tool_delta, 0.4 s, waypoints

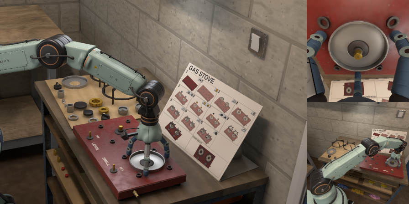R 41 921 1357, 1 100 0, 5 0 100, 136, tips 0 -76 147, 66 38 147, -65 38 147. Base. Camera 988, 3 46 89, 100 -7 0

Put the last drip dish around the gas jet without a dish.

R501502485500500500502t500499500i501500500m499501500 B500500500
